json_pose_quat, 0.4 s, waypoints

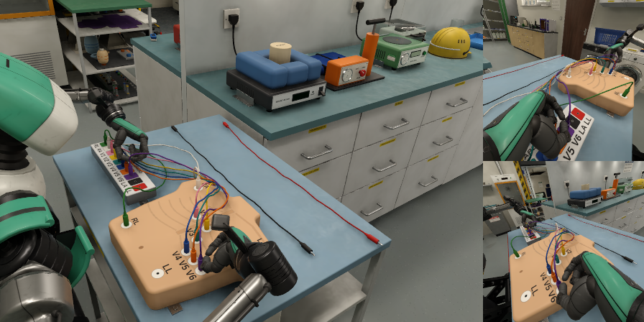R 380 -310 937, -44 53 -72, 77 64 0, 0, tips 17 37 107, 18 57 108, 6 43 74, -10 41 66, -22 39 59. L 400 127 911, -38 -56 -73, -82 58 -1, 0, tips 18 -38 105, 19 -55 107, 6 -43 74, -10 -40 66, -21 -39 59. Base. Camera 95 -792 1523, 51 68 -53, 82 -57 5
{"right": {"position": [0.380, -0.310, 0.937], "rotation": [0.337, -0.393, -0.841, -0.157], "gripper": 0.000, "thumb": [0.017, 0.037, 0.107], "index": [0.018, 0.057, 0.108], "middle": [0.006, 0.043, 0.074], "ring": [-0.010, 0.041, 0.066], "little": [-0.022, 0.039, 0.059]}, "left": {"position": [0.400, 0.127, 0.911], "rotation": [0.320, 0.426, -0.828, 0.173], "gripper": 0.000, "thumb": [0.018, -0.038, 0.105], "index": [0.019, -0.055, 0.107], "middle": [0.006, -0.043, 0.074], "ring": [-0.010, -0.040, 0.066], "little": [-0.021, -0.039, 0.059]}, "base": [0.000, 0.000, 0.000]}

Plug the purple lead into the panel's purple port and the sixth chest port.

{"right": {"position": [0.373, -0.300, 0.936]}, "left": {"position": [0.393, 0.119, 0.910], "gripper": 0.001, "thumb": [0.018, -0.037, 0.106], "index": [0.019, -0.057, 0.108], "ring": [-0.010, -0.040, 0.067], "little": [-0.021, -0.039, 0.060]}}
